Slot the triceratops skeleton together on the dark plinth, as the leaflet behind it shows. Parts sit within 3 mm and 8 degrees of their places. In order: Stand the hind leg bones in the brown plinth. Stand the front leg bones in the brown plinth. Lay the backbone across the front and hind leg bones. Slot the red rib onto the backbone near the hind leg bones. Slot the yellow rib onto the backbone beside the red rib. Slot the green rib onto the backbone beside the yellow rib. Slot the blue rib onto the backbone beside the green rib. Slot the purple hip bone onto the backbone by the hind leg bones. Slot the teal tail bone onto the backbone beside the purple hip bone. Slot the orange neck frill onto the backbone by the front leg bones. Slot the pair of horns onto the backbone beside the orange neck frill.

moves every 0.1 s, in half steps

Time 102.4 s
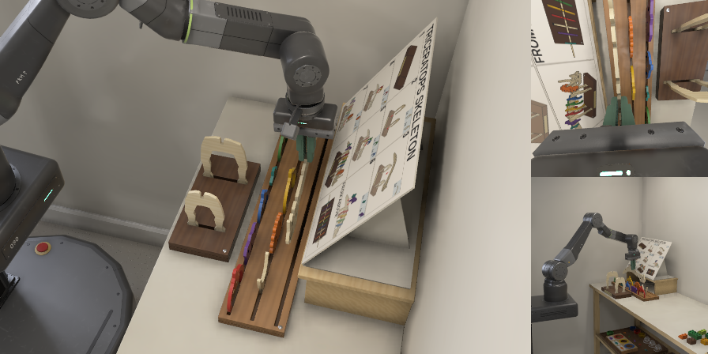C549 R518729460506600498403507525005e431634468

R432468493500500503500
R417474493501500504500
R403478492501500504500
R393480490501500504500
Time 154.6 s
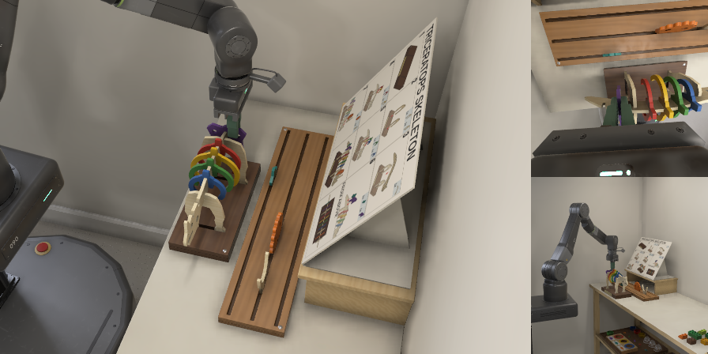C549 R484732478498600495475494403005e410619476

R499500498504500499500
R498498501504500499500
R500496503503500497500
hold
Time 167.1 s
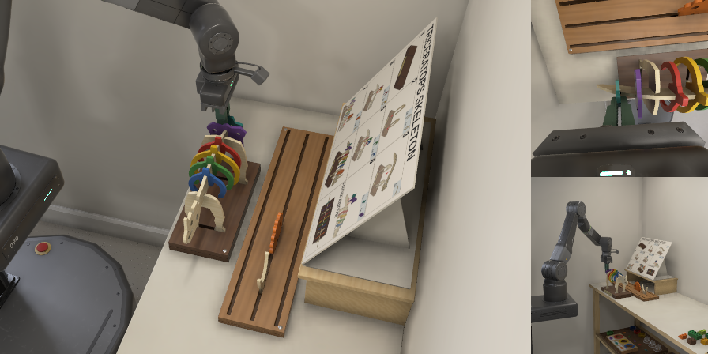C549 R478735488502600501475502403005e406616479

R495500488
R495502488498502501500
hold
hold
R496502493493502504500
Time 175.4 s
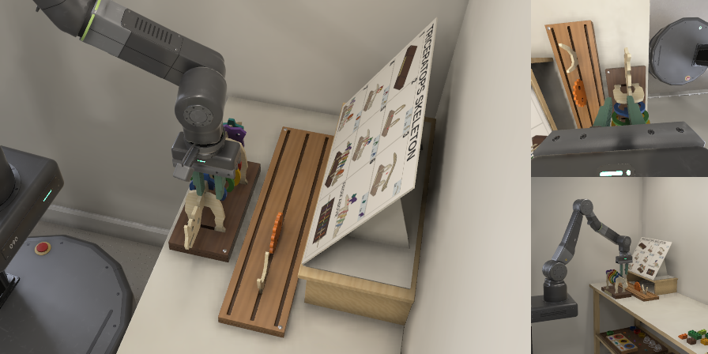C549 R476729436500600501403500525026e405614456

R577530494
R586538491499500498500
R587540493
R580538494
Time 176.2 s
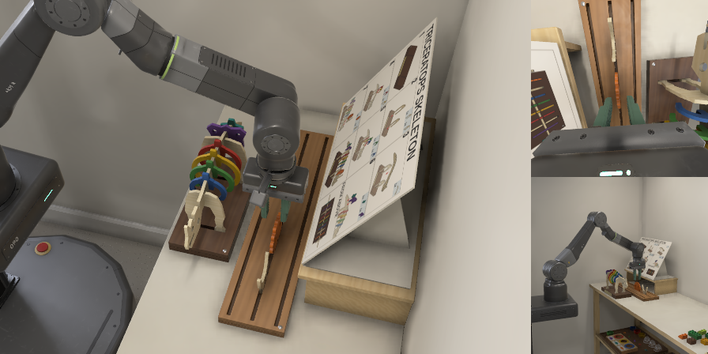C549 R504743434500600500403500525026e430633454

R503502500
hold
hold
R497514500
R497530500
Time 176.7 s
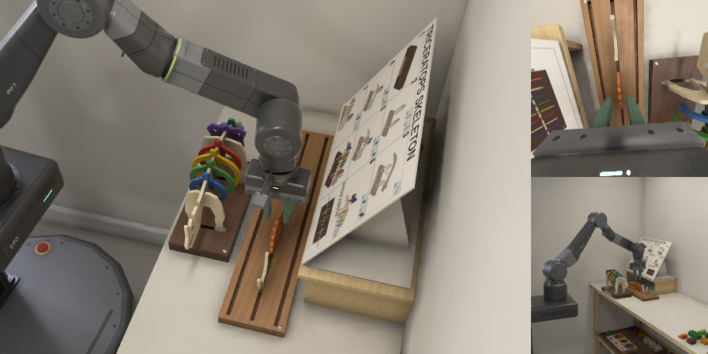C549 R505744434500600500403500525026e431634454

R497540500
R497536500
R497526500
R497514500500500500500
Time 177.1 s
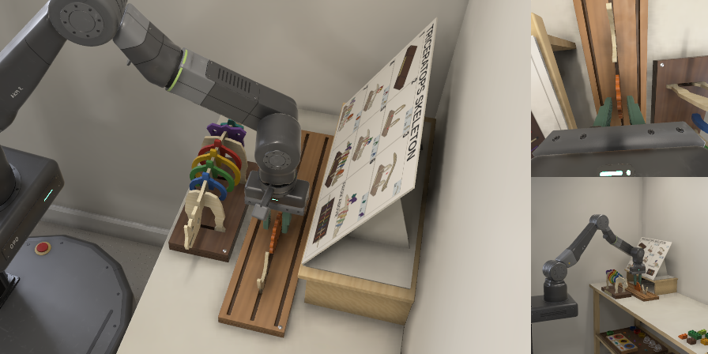C549 R505752434500600500403500525026e434637454

R499504498
hold
R499498498500500500474
hold
hold
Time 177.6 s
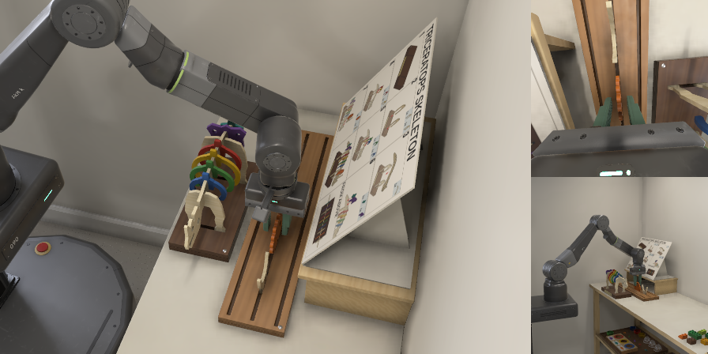C549 R505753433500600500403500525026e434638454

hold
hold
hold
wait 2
R498482501
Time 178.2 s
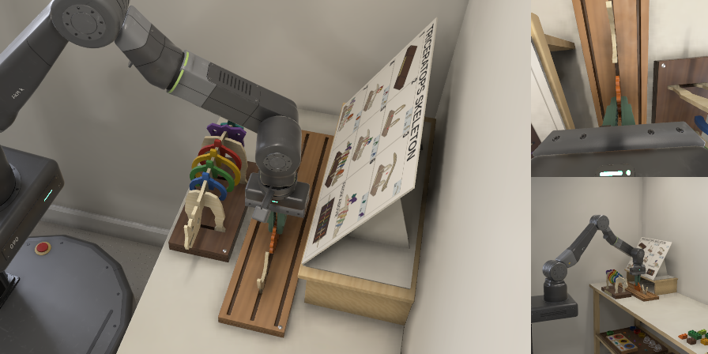C549 R505753433500600500403500525005e434638454

R497464503500498500500
R484452500499484498500
R470450499500466500500
R453442498500448500500
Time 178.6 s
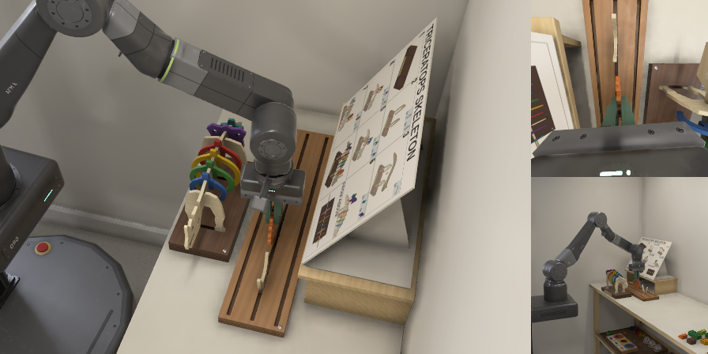C549 R502744434500600500401500513005e429632454

R443434499498436501500
R438428499497430500500
R438426499497428500500
R436426497498426501500
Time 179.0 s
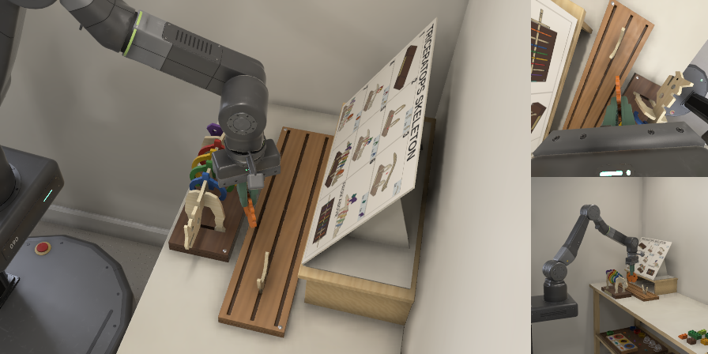C549 R490730434501600498407501464005e414620455

R435426499498426501500
R435426499500426500500
R438426499499428498500
R443434499499434498500
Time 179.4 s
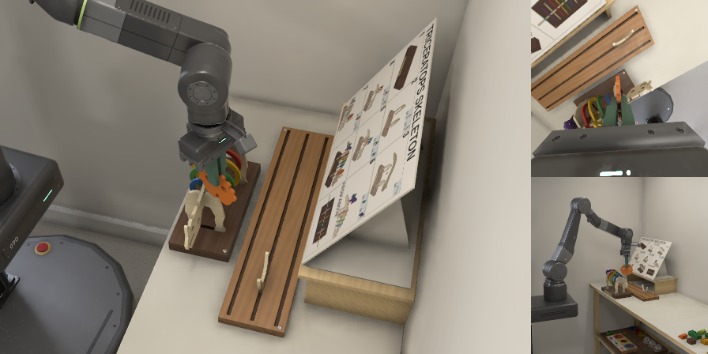C549 R478716434502600499434500425005e397610456

R451448498498442501500
R462472499498454501500
R470496499500466500500
R482526500500480500500
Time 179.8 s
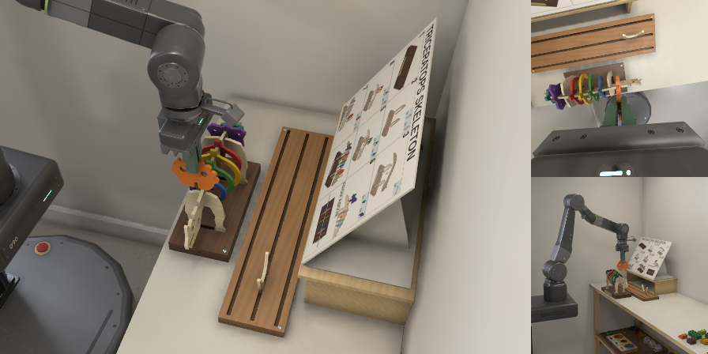C549 R468708433503600499470500405005e387606456

R492550499500490500500
R497554500
R497542500
R497520500
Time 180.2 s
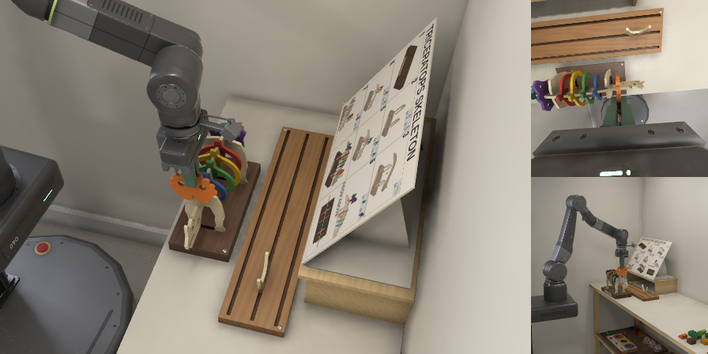C549 R467718433503600499474500403005e391607456

R498506501
hold
hold
R500504500
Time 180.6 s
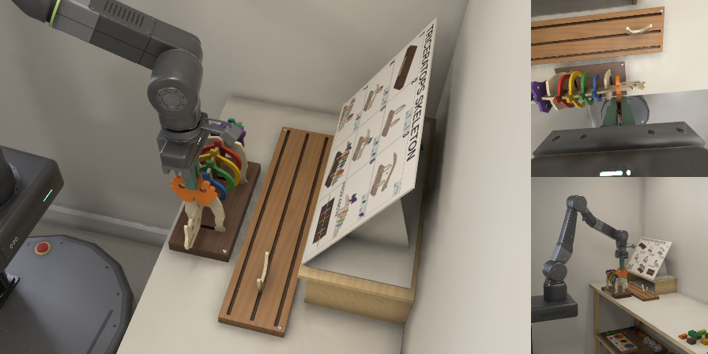C549 R467719433503600499474500403005e392608456

R500510500
R500512500
R500512500
R500510500503498500500
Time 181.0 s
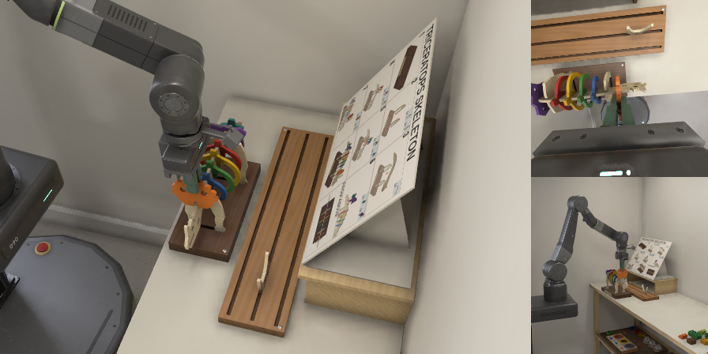C549 R467721433503600499474500403005e394608456

R500510497506498500500
R499510498506500500500
R499514498
R498512501503500500500
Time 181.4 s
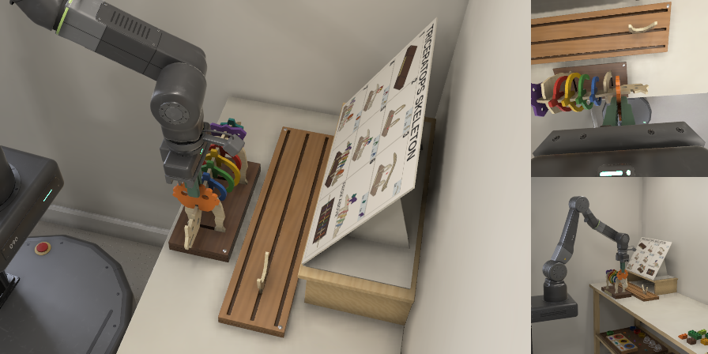C549 R468724433503600502475503403005e396609455

R498512501
R498512501
R498512501
R498514501
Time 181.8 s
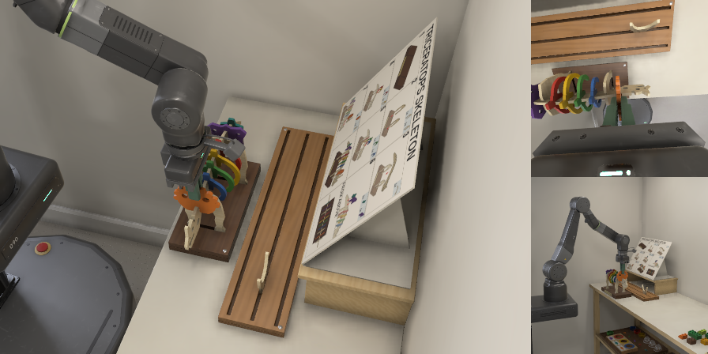C549 R468726433503600503475504403005e397610455

R498516501
R498514501
R497510500
hold
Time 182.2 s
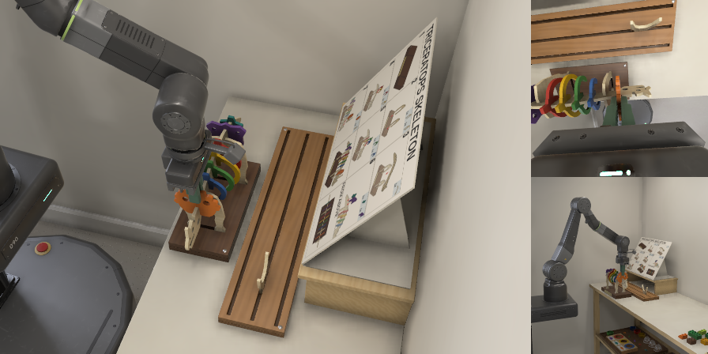C549 R468728433503600503475504403005e399610454

hold
hold
R498504501500500500510
hold
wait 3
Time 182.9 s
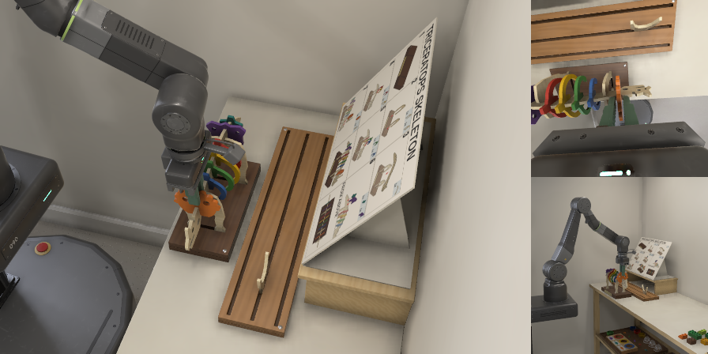C549 R468729433503600503475504403013e399611454

hold
hold
hold
R499476498
R497454497
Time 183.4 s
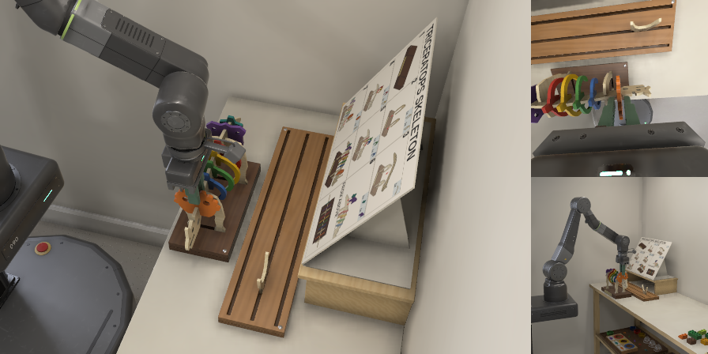C549 R468726433503600503475504403015e398610454

R499446496499504498500
R503452495500510500500
R511470491500518500500
R517490483500526500500
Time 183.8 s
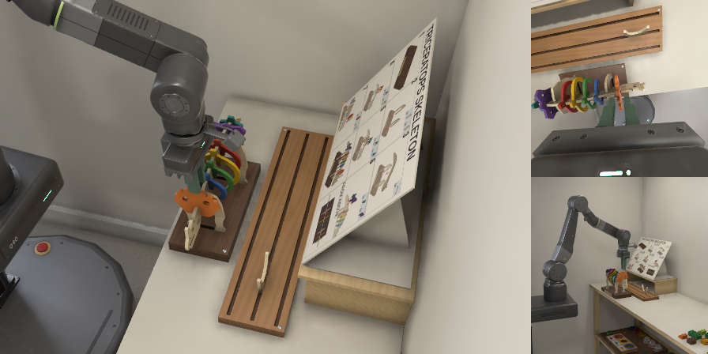C549 R470718432503600503466504406015e394608455

R524510476498538501500
R532522469498548501510
R536534463498558501500
R541538459500564500500
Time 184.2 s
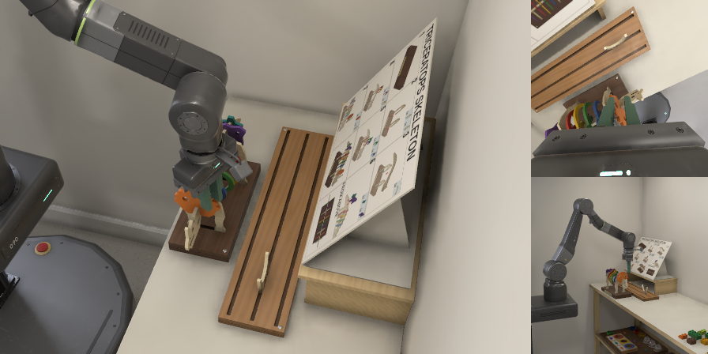C549 R477723425503600501433502425025e402612452

R542540457500566500500
R541540459498566501500
R541542459498566501500
R541542459500566500500
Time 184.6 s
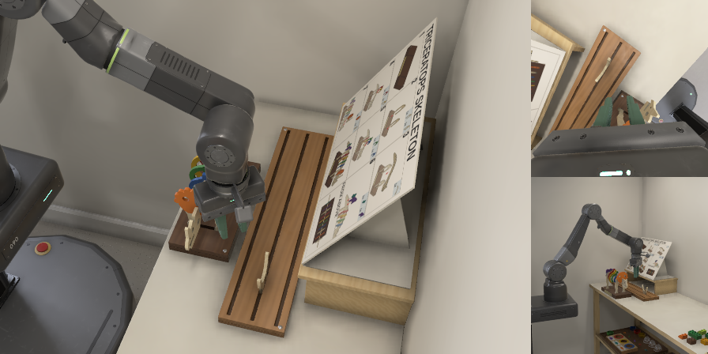C549 R485731417502600499408501460025e414620447

R541540459500566500500
R542538460501566502500
R538536464501560502500
R530532468500550500500
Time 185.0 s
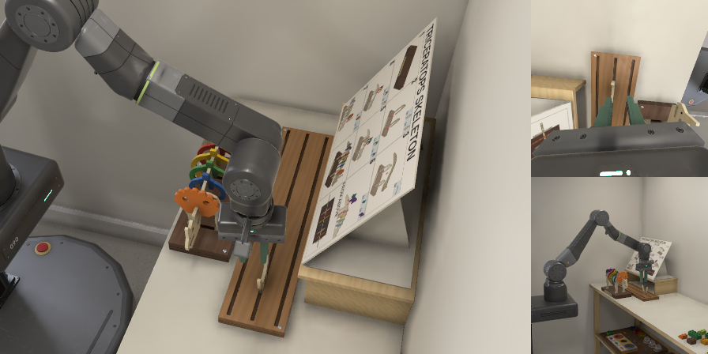C549 R495741407500600500401500511025e424630441

R521524479499536498500
R512518487499522498500
R505510493500510500500
hold
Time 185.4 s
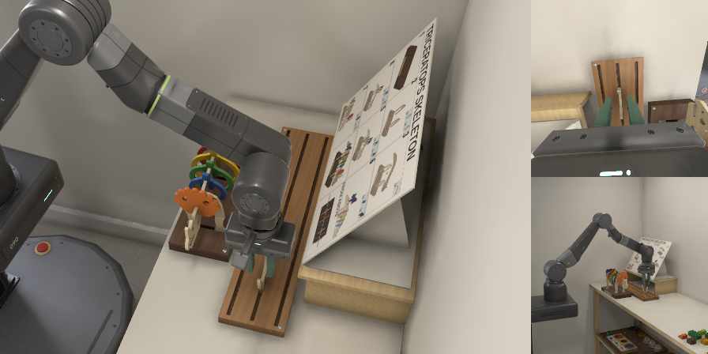C549 R497744404500600499403500525025e428634439

hold
R498498501
hold
hold
R498498501
hold
R498498501
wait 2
R498516501
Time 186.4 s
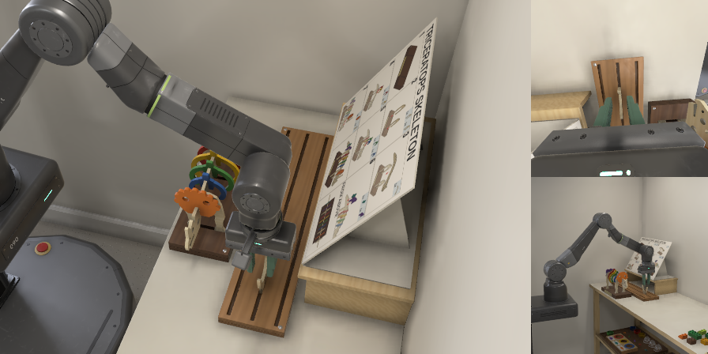C549 R497745405500600500403500525025e428634439

R498534501502500499500
R498544501
R497542500
R498542501
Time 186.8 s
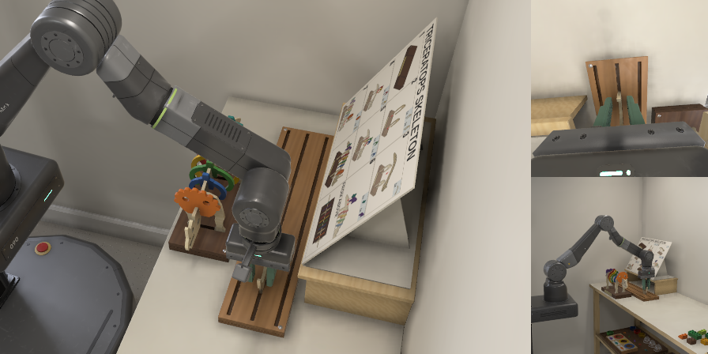C549 R497754405500600500403500525025e432638438

R498540501
R498530501
R500516500
hold
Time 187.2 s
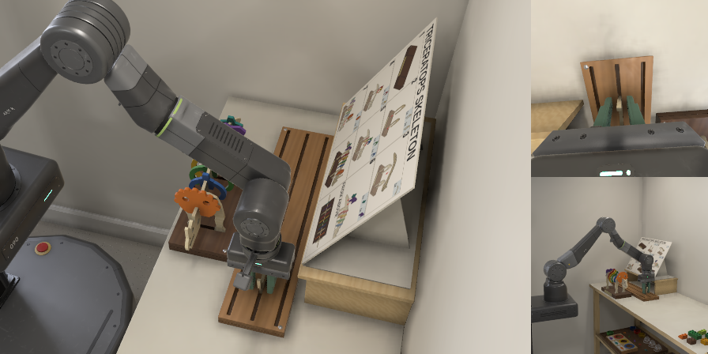C549 R498760405500600500403500525025e434641438

R497500500
R497498500500502500474
hold
hold
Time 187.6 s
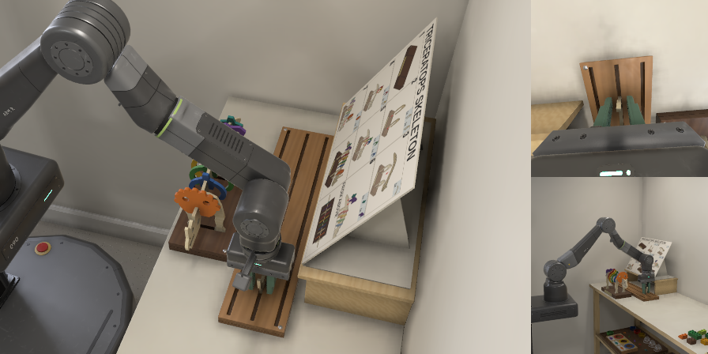C549 R497760405500600500403500526025e434641438

hold
hold
hold
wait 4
R498484501499498498500
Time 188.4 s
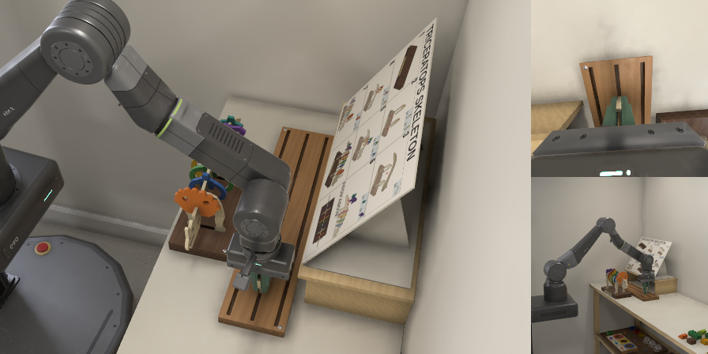C549 R497760405500600500403500526005e434641438

R498468501499496498500
R491460505500486500500
R482460510500474500500
R470456518500458500500
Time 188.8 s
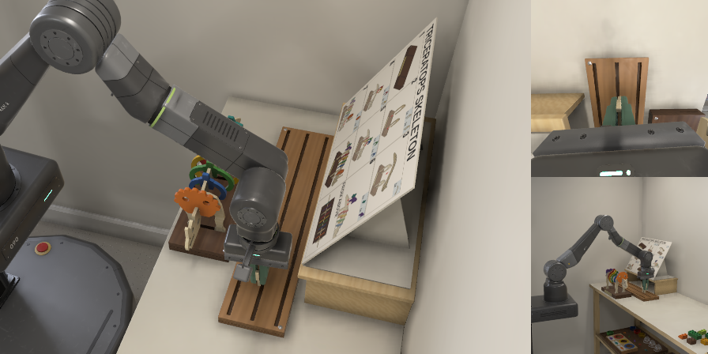C549 R496753406500600500401500515005e431636439

R463448524500444500500
R458442528500436500500
R457440530498432501500
R454440530498432501500
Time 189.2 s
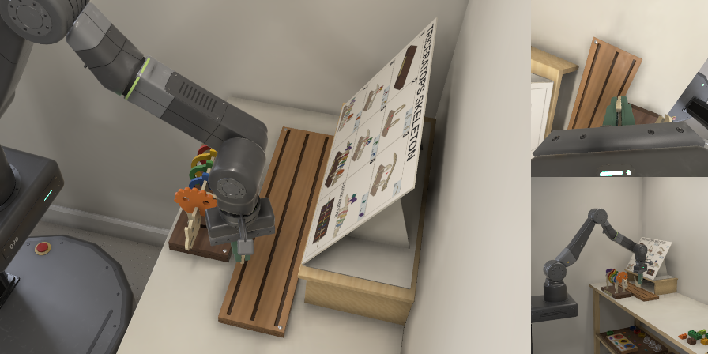C549 R488741411501600499404501471005e421626443

R454442530500432500500
R456440528501432502500
R457440530500432503500
R458444528498436501500
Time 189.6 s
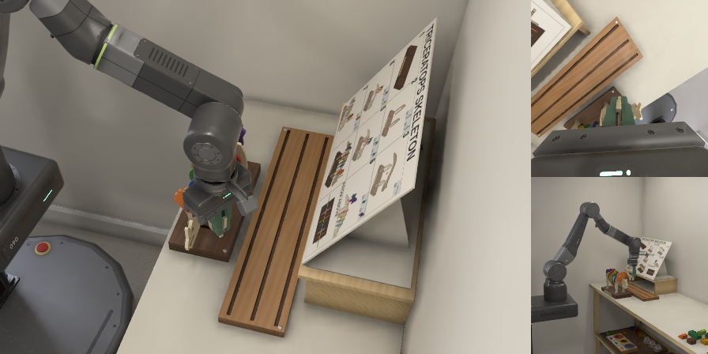C549 R479729418500600500431500428005e409617448

R461452526500442500500
R467464521500450500500
R472478517500458500500
R479496513500468500500
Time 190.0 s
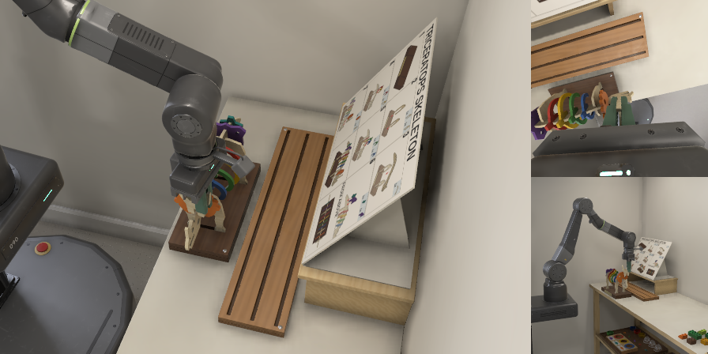C549 R472721422501600499459500409005e399611451

R482510510500476500500
R488522508500484500500
R493526504500492500500
R498518501
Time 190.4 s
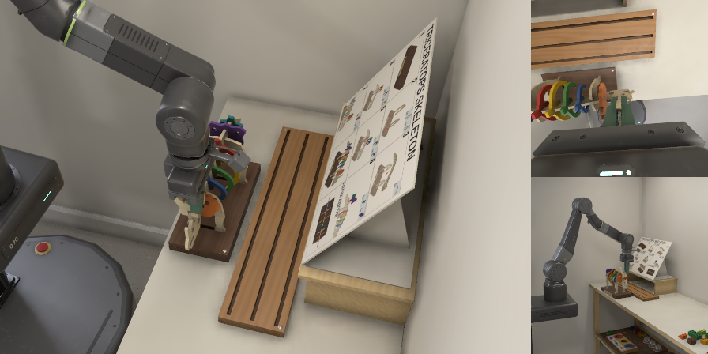C549 R469725424501600499475500403005e400611452

hold
hold
R497498500
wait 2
R497506497504500499500
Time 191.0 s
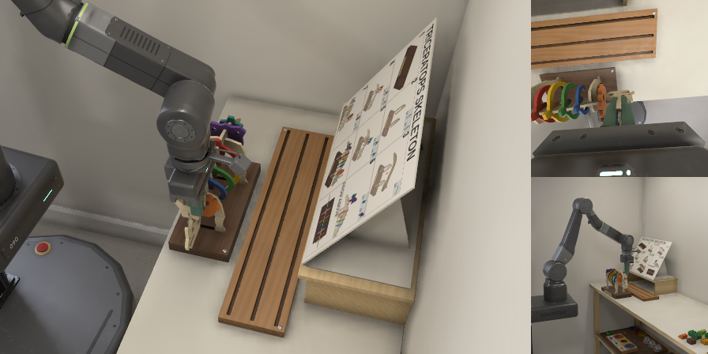C549 R470726424501600500475500403005e400611452

R496514495509500498500
R497514497509500498500
R497510500
R498506501
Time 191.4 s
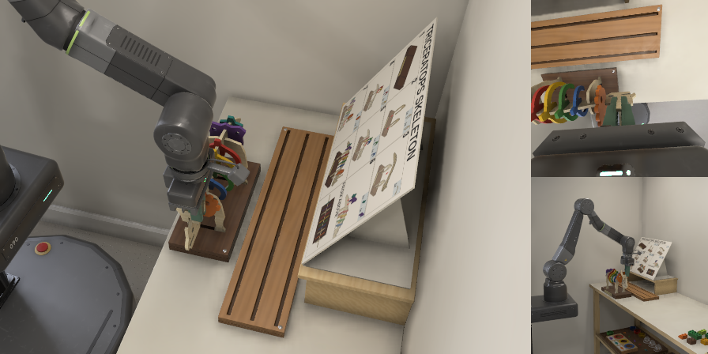C549 R469729423502600504475505403005e401612450

R498506501501500502500
R497506503
R498510504
R498510504
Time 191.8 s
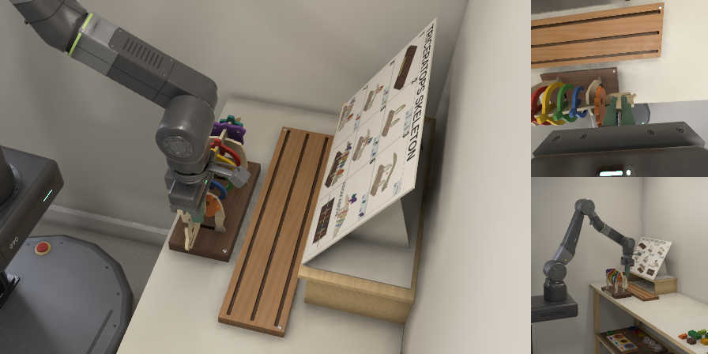C549 R470730424501600505475505403005e403613450

R498510504
hold
hold
hold
R500502506502500499500
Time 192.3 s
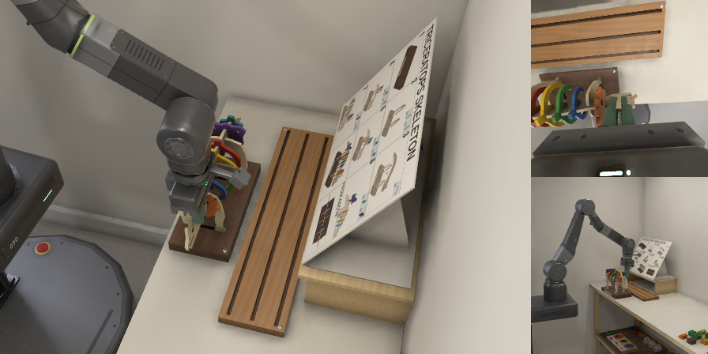C549 R470731424501600505475505403005e403613450

R499506508
R499508508
R498508507
R498508504
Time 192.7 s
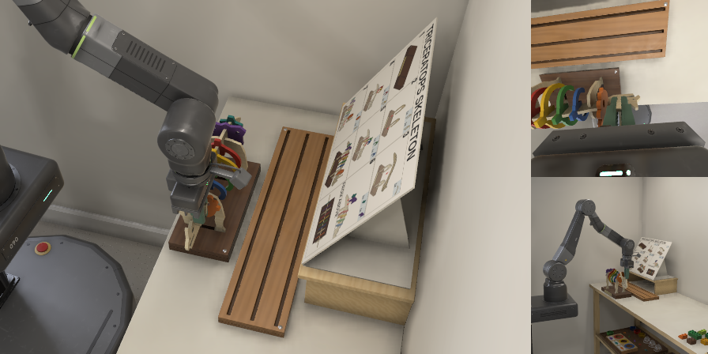C549 R470733425502600505475505403005e404614450

R498508504
hold
hold
hold
hold
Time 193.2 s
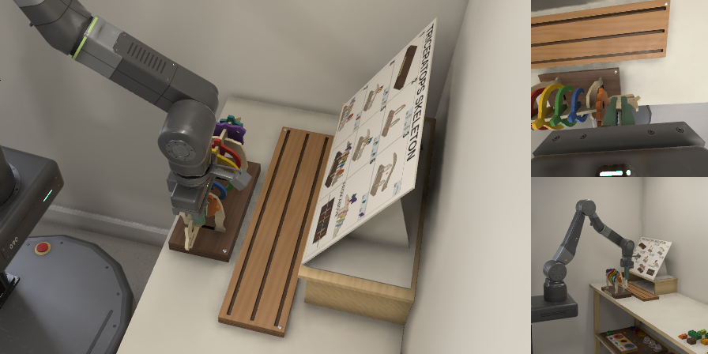C549 R470734425501600505475505403005e405614450

R497506503
R497510503
R498512501501500502500
R498510501
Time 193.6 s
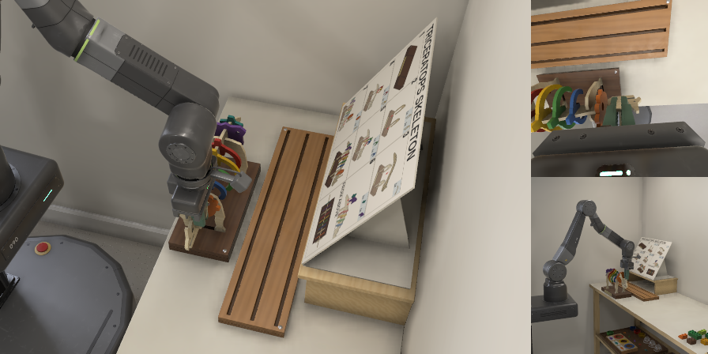C549 R470735425501600505475506403005e406615450

R498508501
hold
hold
R498504504500500500510
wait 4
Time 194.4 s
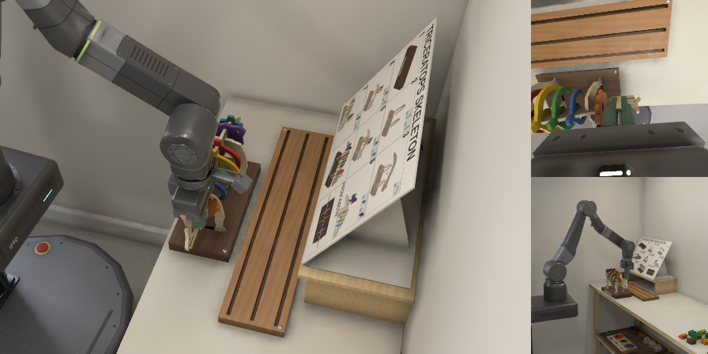C549 R470735425501600505475505403005e406615450

hold
hold
hold
hold
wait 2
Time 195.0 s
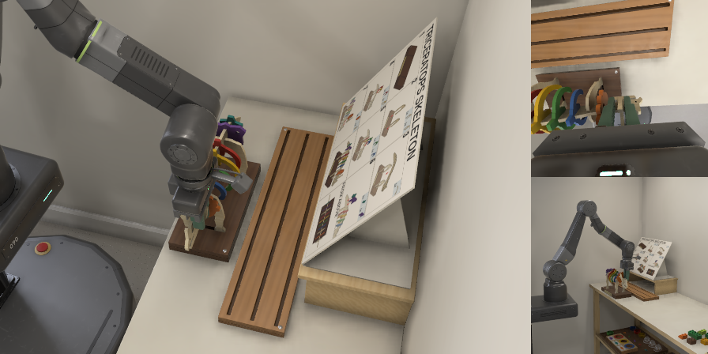C549 R470736426501600506475506403015e406615450

R497478500
R497454500
R497438500
R500434503
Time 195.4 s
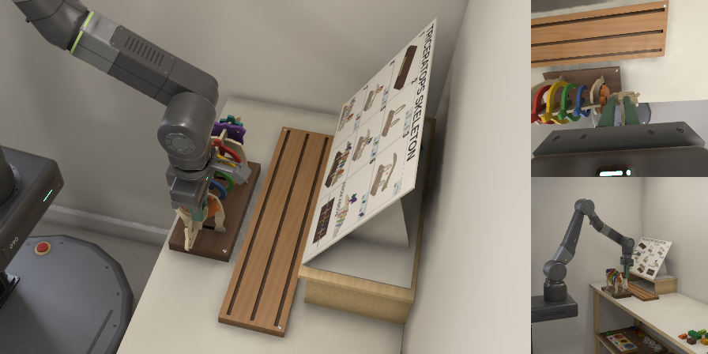C549 R470728426501600506475506403015e402612450

R502444514
R501458528
R504476550497500500500
R507486568
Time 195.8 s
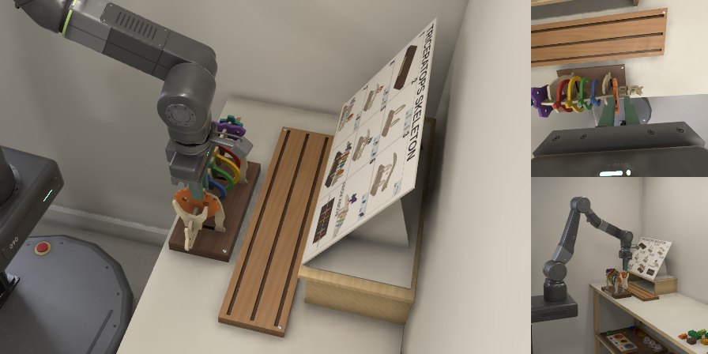C549 R471719432501600505475505403015e397610454

R510500590496500501500
R512506601494500500500
R513510603494500500500
R509510593
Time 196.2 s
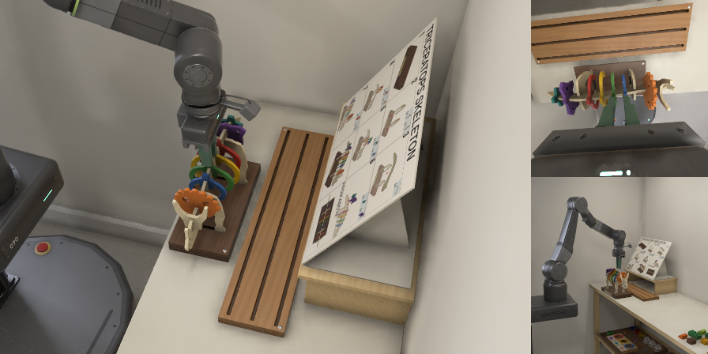C549 R474720452501600501475501403015e397610462

R506510567498500501500
R503510540
R502506517500500500500
R500502506
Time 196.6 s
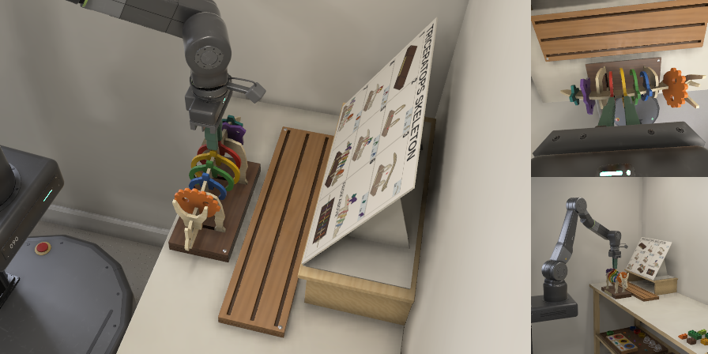C549 R475722462500600499475499403015e399611467

hold
hold
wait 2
R497498497
hold
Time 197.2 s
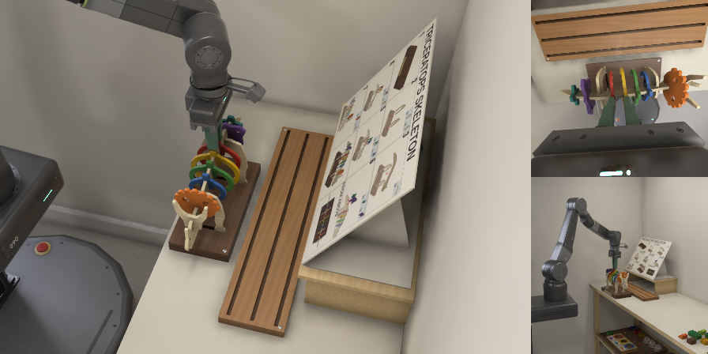C549 R475722462500600500475500403015e399611467

hold
hold
R498506501
R498514504
R498516504
